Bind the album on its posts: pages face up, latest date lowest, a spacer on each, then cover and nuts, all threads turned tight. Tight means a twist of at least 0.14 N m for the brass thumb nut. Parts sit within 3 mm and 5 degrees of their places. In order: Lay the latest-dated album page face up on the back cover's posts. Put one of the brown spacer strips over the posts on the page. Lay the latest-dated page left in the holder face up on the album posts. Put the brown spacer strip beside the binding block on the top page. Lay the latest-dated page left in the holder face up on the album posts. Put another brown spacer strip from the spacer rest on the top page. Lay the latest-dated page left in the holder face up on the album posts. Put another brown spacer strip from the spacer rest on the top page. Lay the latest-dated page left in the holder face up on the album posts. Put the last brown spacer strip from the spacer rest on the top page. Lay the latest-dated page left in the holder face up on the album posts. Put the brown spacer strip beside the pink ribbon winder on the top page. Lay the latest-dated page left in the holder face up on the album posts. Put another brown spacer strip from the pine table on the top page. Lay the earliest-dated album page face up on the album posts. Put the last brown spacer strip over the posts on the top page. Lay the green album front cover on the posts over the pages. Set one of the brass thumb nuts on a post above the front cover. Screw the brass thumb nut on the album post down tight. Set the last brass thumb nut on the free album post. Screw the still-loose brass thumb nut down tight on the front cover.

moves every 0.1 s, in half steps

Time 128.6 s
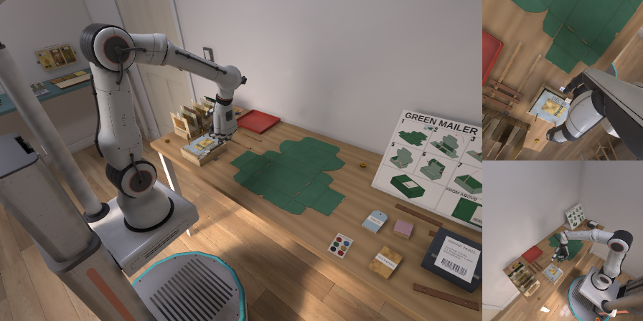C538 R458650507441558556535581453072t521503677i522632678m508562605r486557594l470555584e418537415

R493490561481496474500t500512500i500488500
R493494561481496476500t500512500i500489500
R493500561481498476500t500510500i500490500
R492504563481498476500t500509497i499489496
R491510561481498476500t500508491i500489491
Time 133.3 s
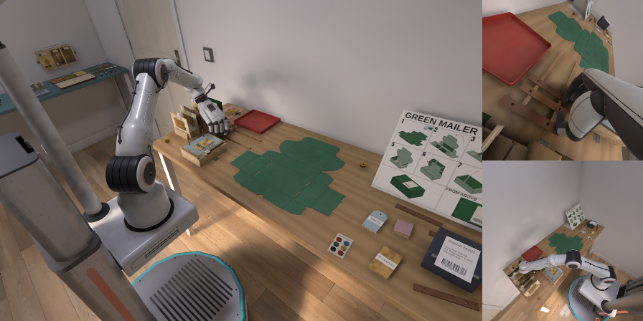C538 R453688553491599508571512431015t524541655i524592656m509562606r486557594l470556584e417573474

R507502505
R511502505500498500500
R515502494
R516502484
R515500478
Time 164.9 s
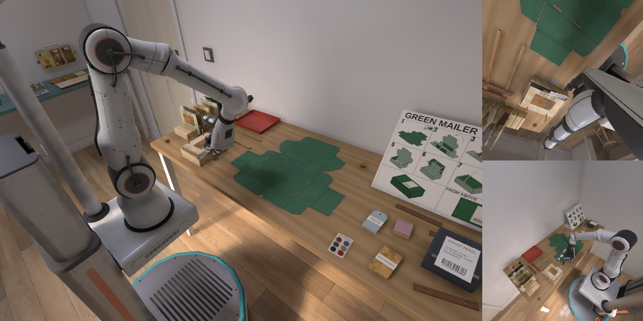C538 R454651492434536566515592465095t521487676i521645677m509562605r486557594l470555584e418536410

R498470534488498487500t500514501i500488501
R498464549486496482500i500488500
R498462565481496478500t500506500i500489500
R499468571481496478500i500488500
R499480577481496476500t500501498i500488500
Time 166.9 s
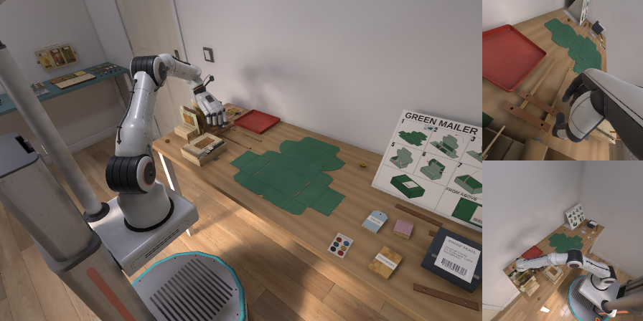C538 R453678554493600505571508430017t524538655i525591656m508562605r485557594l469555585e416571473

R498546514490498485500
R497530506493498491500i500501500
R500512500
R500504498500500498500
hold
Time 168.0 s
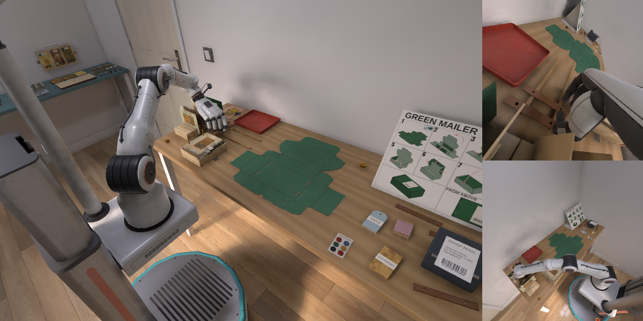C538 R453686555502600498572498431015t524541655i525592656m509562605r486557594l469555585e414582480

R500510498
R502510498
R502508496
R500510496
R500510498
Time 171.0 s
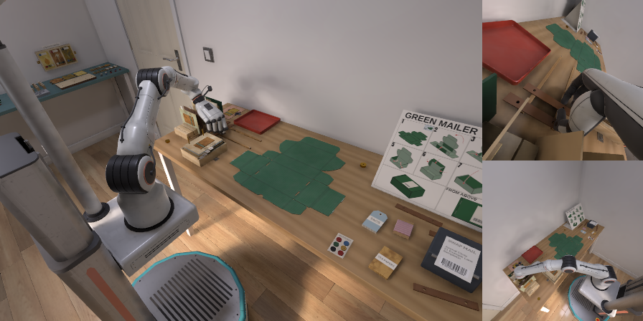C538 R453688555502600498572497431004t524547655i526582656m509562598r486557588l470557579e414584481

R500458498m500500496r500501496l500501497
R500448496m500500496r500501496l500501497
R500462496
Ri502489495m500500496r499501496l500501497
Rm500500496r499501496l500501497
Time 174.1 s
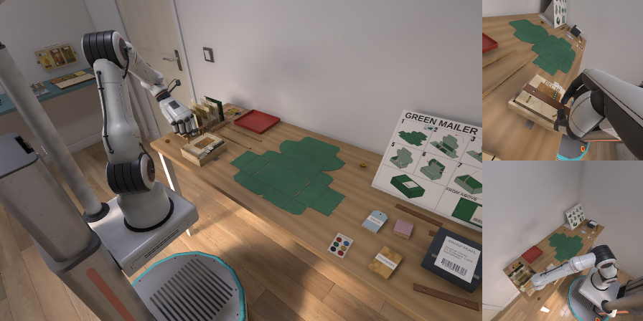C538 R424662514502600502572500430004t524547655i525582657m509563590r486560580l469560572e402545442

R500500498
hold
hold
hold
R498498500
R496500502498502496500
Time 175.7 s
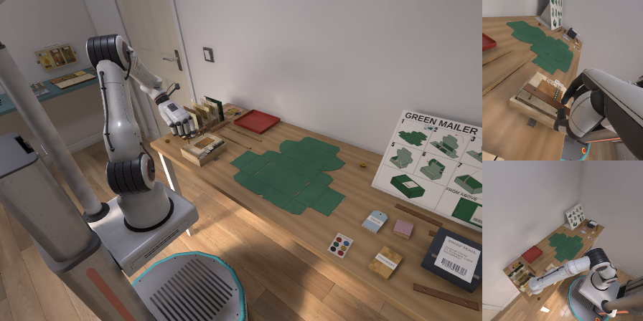C538 R423666515507600498570494429005t524547655i526582657m509563590r486560580l469560572e400548449

R502506496
R500506498
R500506498
R500506498
R500504498
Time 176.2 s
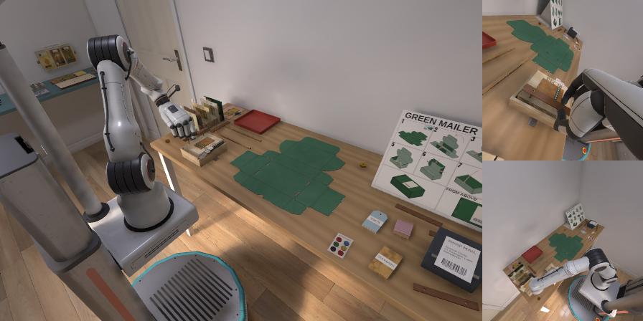C538 R423668515507600498570494429004t524547655i525582657m509563590r486560580l469560572e400549450

hold
hold
R502504498500500502500
R502510500498500504500
R502520500497502504500
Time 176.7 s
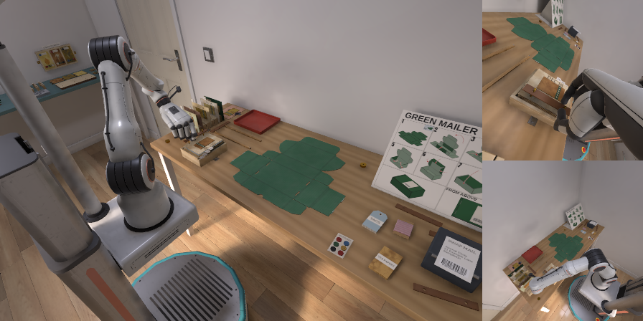C538 R423670516505600497570494429004t524547655i525582657m509563590r486560580l469560572e400549451

R502524500497504504500
R502520500498504504500
R502512498500502504500
R502504498500502502500
Rt502510496i502491496
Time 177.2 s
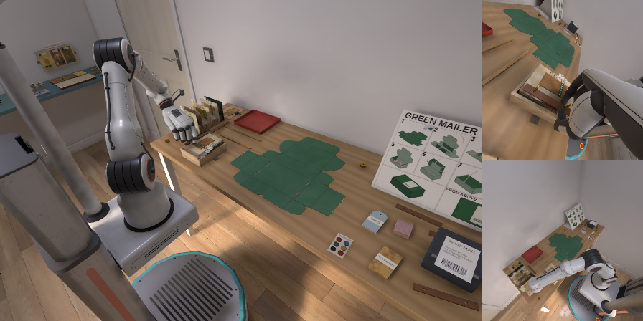C538 R423675516502600496568495427004t524547655i526582657m509563590r486560580l469560572e401552454

Rt501503499i501497499
Rt500499500i500501500
Rt500498500
Rt500497500i499503500
Rt500495500i499507500m500499505r500499502l501498503
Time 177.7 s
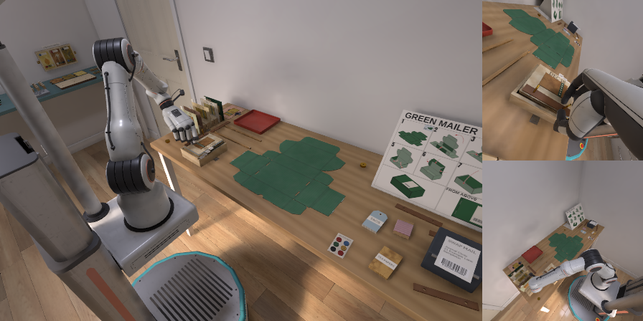C538 R423674516502600496568495427008t524545655i525584657m509563590r486560580l469560572e401552454

Rt500495500i499508500m500499508r500499505l500498505
Rt500497500m500500508r500496507l501497508
Rm499500509r500498508
Rm499500508r500500506l500500504
R500498498r500501505l500500502
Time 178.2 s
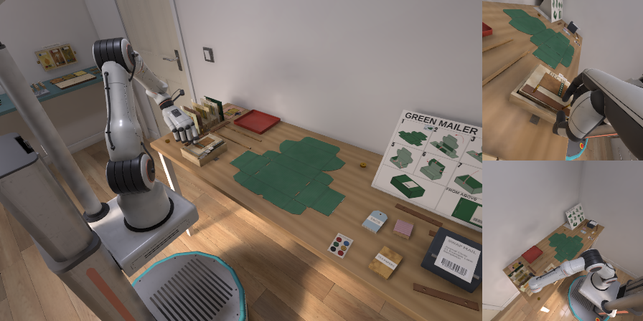C538 R423674516502600496568495427015t524541655i525592657m509562603r486558590l469557581e401552454

R500492498i500500499r500500503l500500502
R500480498m500500503r500500503l501500502
R502456498r500500502l501500502
R502436498m500500501
R500440498l500499501
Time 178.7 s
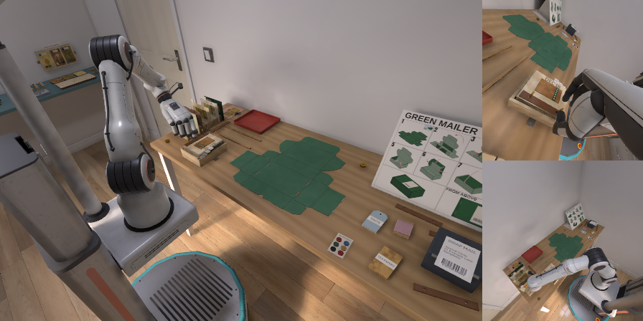C538 R423664516502600496568496427015t524541655i525592656m509562606r486558594l470556584e402549450

R500454498l500499501
R500476498
hold
R502500498
hold
hold
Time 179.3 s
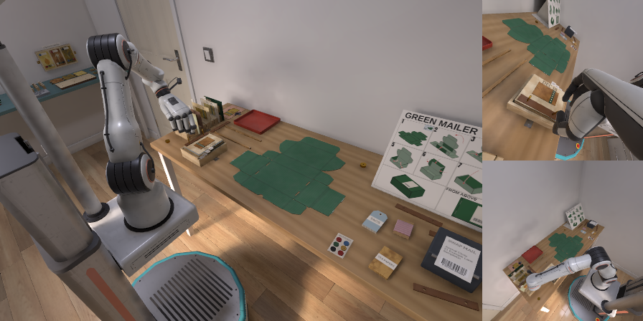C538 R423660516502600496568495427015t524541655i525592656m509562606r486557594l469555585e402547447

hold
Rt500500502i499501503
R500498498t500491511i497513514
Rt500473521i496534521
Rt501455519i496547515
Rt499458510i500538505
Rt498471500
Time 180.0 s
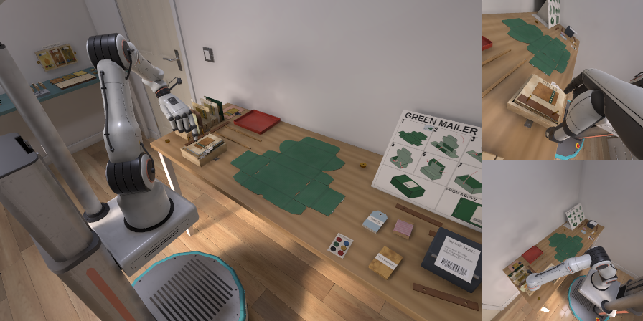C538 R423660516502600496568495427083t524498678i520642678m509562606r486557594l470555585e402548447

Rt497487498i502507499
Rt499494498
Rt499498499
R500496500500496500500t500508501i500496501
R500490504500492500500t500515501i500491501
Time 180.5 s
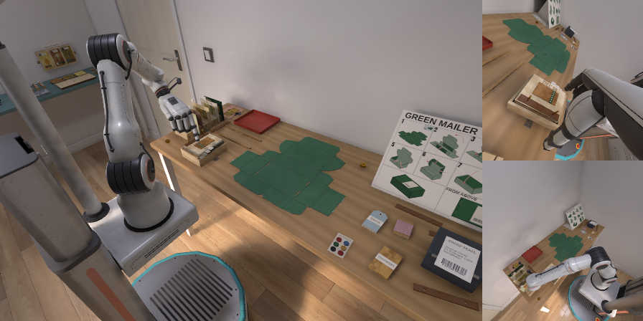C538 R423660516502600495569495428096t522487675i522645677m509562606r486557594l470555585e402547447

R499482512500484500500t500516501i500488501
R501476524500474502500t500513500i500490499
R500472532500468502500t499513500i499491499
R500472536502464502500t500515500i500489500
R499476540502462500500t500514500i500487500
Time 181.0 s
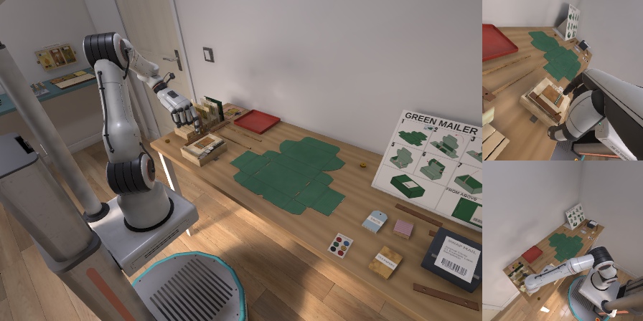C538 R422654523502600496584496447062t521511677i521627678m509562606r486557594l470555585e401546445

R501478542502462500500t500511500i500487500
R499482544502464502500t500510500i500488500
R501484544502464502500t500509500i500488500
R499486544502464500500t500508500i500488500
R500488546502462500500t500508500i500488500
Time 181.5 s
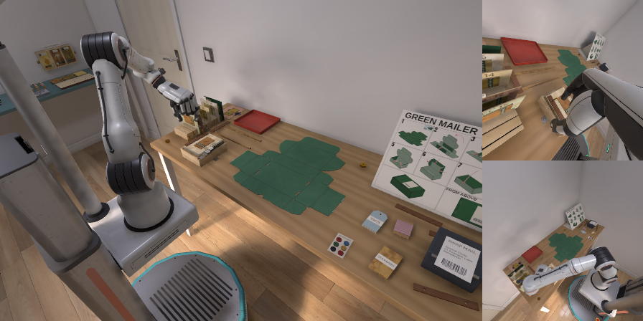C538 R422649536502600497598497479036t522527677i522607678m509562606r486557594l470555585e400546444

R499490544502464502500t500509500i500488500
R502490546502464502500t500510500i500488500
R502490546504464502500t500510500i500488500
R500492546504462502500t500510500i501488500
R500492546504462502500t500510500
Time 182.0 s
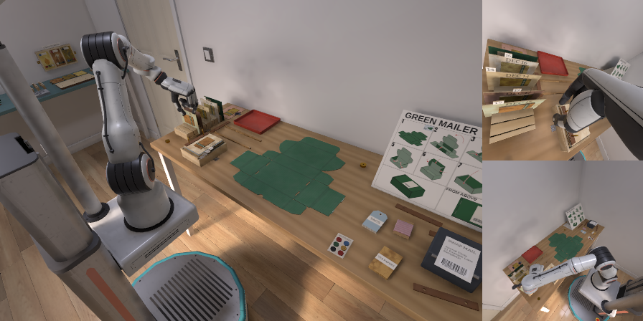C538 R422647549502600498599498514012t522542677i522588678m509562606r486557594l470555585e400545444

R500492546502464502500t500510500i501494500
R502494546502464502500t500501499i500496499m500500499
R502496546504464502500t500506498i501489497m500500496r500500497l501501498
R500496546504464503500t499500500i500499500m500500499r499500500l501500500
R500494546502462504500t500507499i500495499m500500499r500500499l500500499
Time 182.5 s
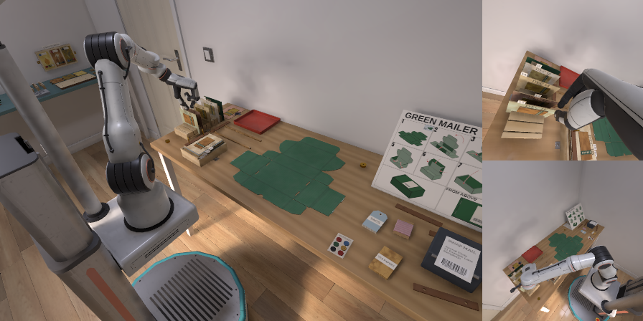C538 R422646563501600498588500547000t522551675i523577677m509562603r486557592l470556583e402546445

R502496546502464502500t501512497i501491497m500500496r500500496l500500497
R501496542504466502500t500498501i499502501m500500502r500500501l500500501
R500496534504472502500t500496502i499507502m500500503
R501496524504480502500m500500503
R502498514502488502500m500500501
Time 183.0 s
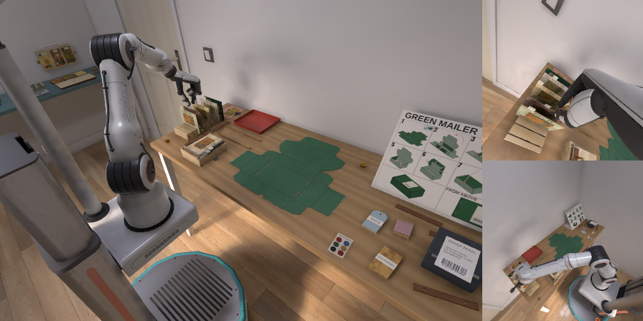C538 R422646574501600499571500571000t522551677i523580678m509562605r486557594l470555585e404548448

hold
hold
R500498496
hold
R500504496
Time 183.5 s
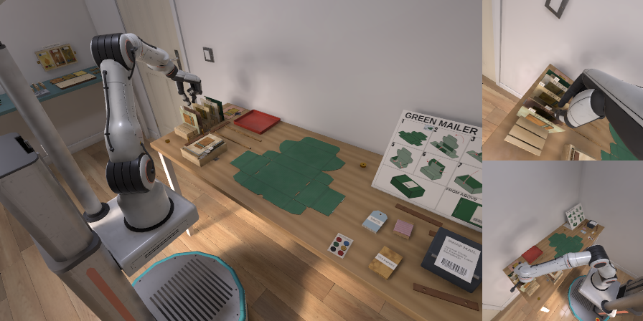C538 R422646574500600500569500572000t522551677i523581678m509562606r486557594l470555585e404548448

R500512496
R500524496
R500534496502502500500
R500538496
R500534496
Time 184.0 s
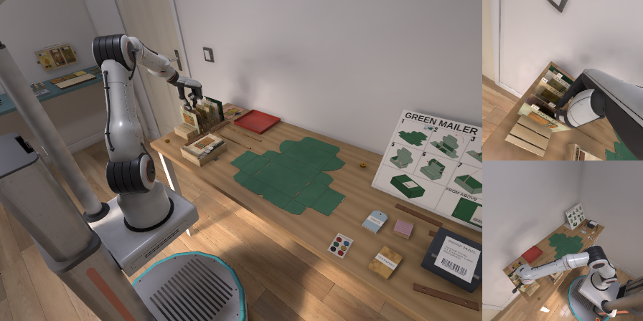C538 R422654574500600500570500571000t522551677i523581678m509562606r486557594l470555585e404549450

R502526498
R502520496
R500512496
hold
Rt499498500
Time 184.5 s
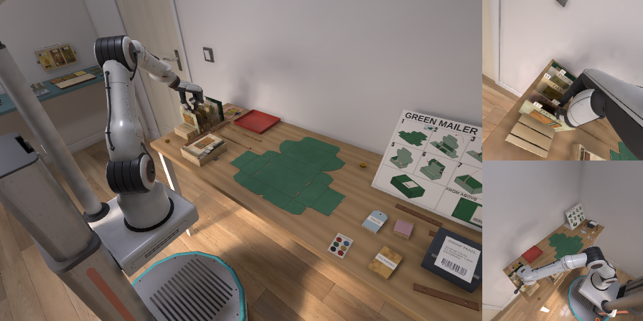C538 R422658574500600500570500571000t522554676i523581678m509562606r486557594l470555585e404550451

Rt499501500i500497500
Rt499503500i500495500
Rt500503501
Rt500503501i501494500
R502496498t500504500i500500499
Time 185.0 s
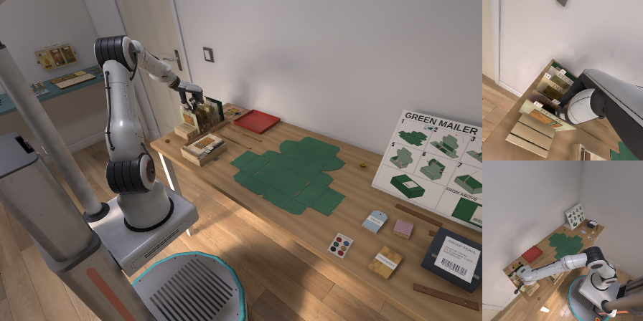C538 R422659574500600500570500571000t521557677i523578679m509562606r486557594l470555585e404550451

R502490498t501510496i502488495m500500498r500500498l501500498
R500482498t502521491i504477490m500499495r500500496l501500496
R500460498t503529486i506468485r500500496
R500436496i506469486m500500495r500500496l501501496
R500414496m500500495r500500496l501501496
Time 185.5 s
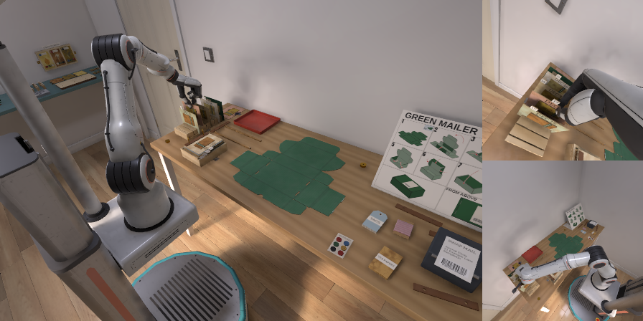C538 R422649574500600501570499571000t521559675i523575678m509561599r486557589l470556580e404548449

R500400496r500500496
R502394498t504529488m500500496r500501496l500501497
R502398498m500500496r500501496l500501497
R500420498
R500444498m500500496r499501496l500501497
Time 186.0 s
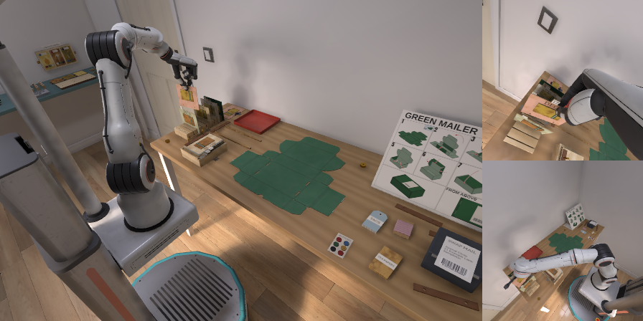C538 R422624574500600501570499571000t521559676i523575678m509561593r486558583l470558575e404545443

R502470498
Rm500501497r499502498l500501498
hold
Rm500502498r500502499l500501499
R500498496500500502500
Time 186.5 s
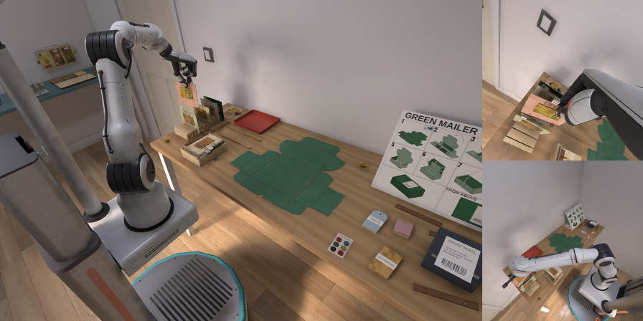C538 R422622574500600500570500571000t521559676i523575678m509563590r486560580l469559572e404545442

R503494488500504504500
R509490479499508508500
R518486464500514516500
R524484451498520520500
R529486442499526524500
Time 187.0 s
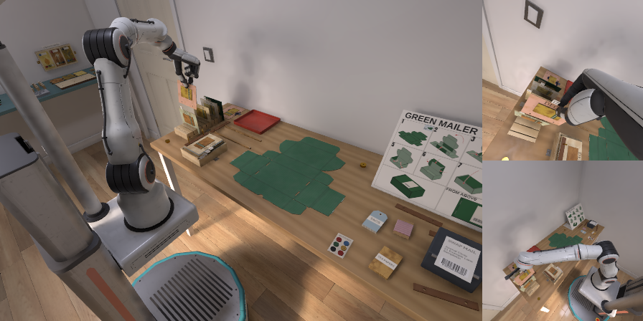C538 R425619566487599501578510562000t521559676i523575678m509564589r486560580l469560572e406542437

R531490438497526527500
R530494436497526527500
R528496436497526525500
R530502436497526525500
R530504436497526525500
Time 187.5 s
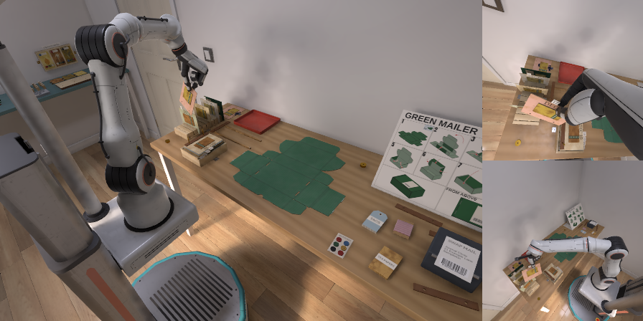C538 R432619549464593506586531541000t521559676i523575678m509564589r486560580l469560572e409538426

R530506436497526525500
R530508434495526525500
R530512434495526527500
R528514436497524527500
R528518436497524525500t505529487r500501499
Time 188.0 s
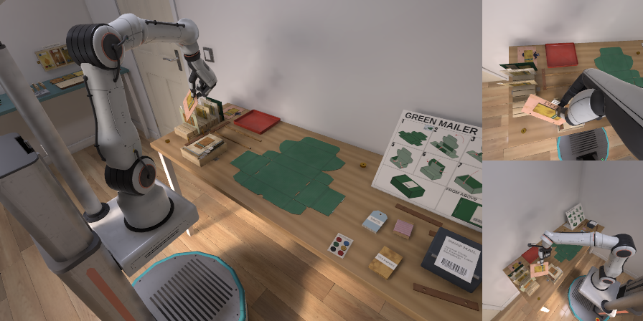C538 R439622533445582516583553519000t521559676i523575678m509564589r486561580l469560572e410536416

R528520436497526525500
R526524436497526525500
R527524438497526525500
R525530439497526525500
R525532441497524525500
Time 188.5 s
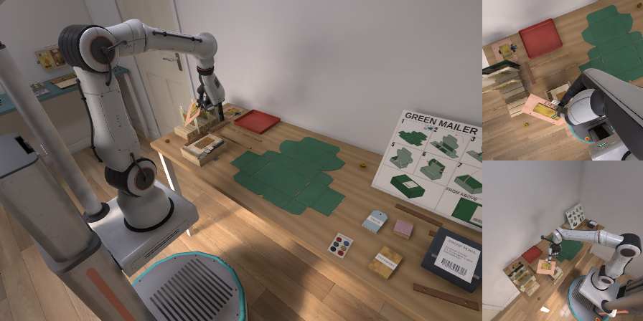C538 R446628517432567530570571498000t521559676i523575678m509564589r486561579l469560572e409535409

R523536443497524527500
R522538447497526525500
R520544447497526525500
R518546449497526525500
R516550452497526527500
